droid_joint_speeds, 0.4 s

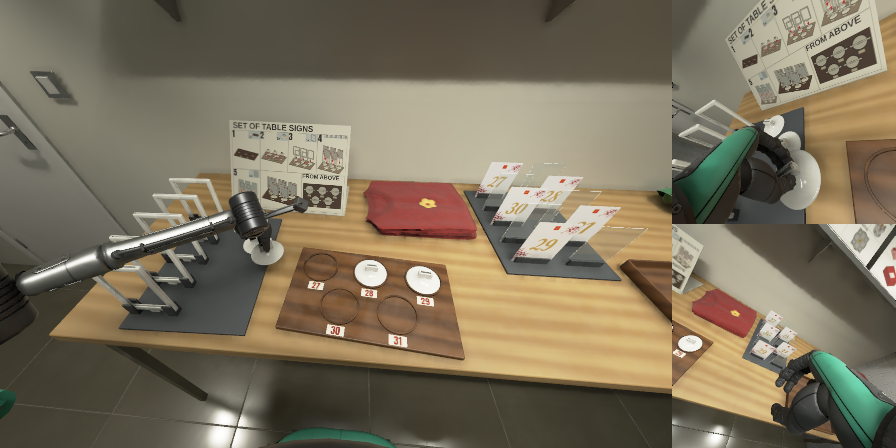R joints 100 121 -50 123 -77 95 -162, 239 -471 454, 1 0 -100, 98 -21 1, 22, tips 15 28 124, 24 65 125, 6 65 125, -10 40 66, -21 39 59. L joints 57 52 -72 108 30 -83 86, 508 225 95, 0 1 -100, -88 -48 -1, 8, tips 16 -35 125, 24 -59 125, 7 -58 126, -10 -42 56, -22 -42 51. Torso joints 353. Base. Head 4 41. Camera 98 6 566, 73 6 -68, 8 -100 0

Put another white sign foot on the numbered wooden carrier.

[0.00, 0.00, 0.00, 0.00, 0.00, 0.00, 0.00, 0.77, 0.000, 0.000, 0.000, 0.000, 0.000, 0.000, 0.000, 0.000, 0.000, 0.000, 0.000, 0.000, 0.000, 0.000, 0.000, 0.09, -0.19, -0.13, 0.00, 0.04, 0.29, -0.45, 1.00, 0.000, 0.000, 0.000, 0.000, 0.000, 0.000, 0.000, 0.000, 0.000, 0.000, 0.000, 0.000, 0.000, 0.000, 0.000, 0.000, 0.000, 0.000, 0.000, 0.00, 0.00]
